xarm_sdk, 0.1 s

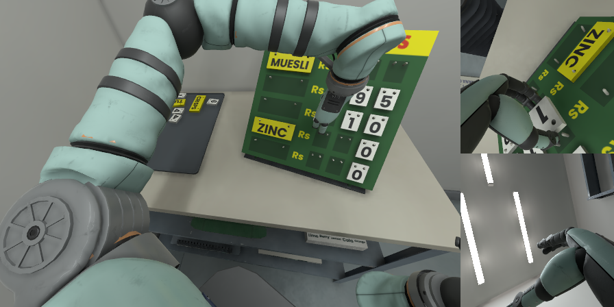R 289 -114 315, 15 44 89, 5 -90 44, 81, tips 13 -10 103, 18 89 104, 3 90 105. L 558 121 185, 74 13 -66, 66 8 75, 43, tips 12 -11 104, 18 -66 105, 3 -67 105. Base. Head 39 42. Camera 141 52 483, 46 47 -75, 62 -78 -10
right.set_servo_cartesian([289.2, -113.6, 315.2, 26.3, -8.9, 178.8])
right.set_gripper_position(850)
right.move_thumb(12.6, -10.4, 103.3)
right.move_index(17.8, 89.1, 104.3)
right.move_middle(3.4, 89.7, 105.3)
left.set_servo_cartesian([557.6, 121.3, 185.1, 131.3, -1.8, 98.6])
left.set_gripper_position(450)
left.move_thumb(12.3, -11.0, 104.5)
left.move_index(17.8, -66.1, 105.2)
left.move_middle(3.0, -66.7, 105.4)
base.move(0.0, 0.0, 0.0)
head.move(39.0, 42.0)

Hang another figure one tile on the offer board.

right.set_servo_cartesian([289.0, -113.4, 315.2, 26.4, -8.8, 178.8])
right.move_thumb(12.6, -10.3, 103.3)
right.move_index(17.8, 89.0, 104.3)
right.move_middle(3.4, 89.6, 105.3)
left.set_servo_cartesian([569.5, 108.1, 176.2, 130.0, -0.3, 101.8])
left.set_gripper_position(295)
left.move_thumb(13.6, -31.3, 101.3)
left.move_index(17.4, -52.9, 103.2)
left.move_middle(3.1, -59.5, 104.1)
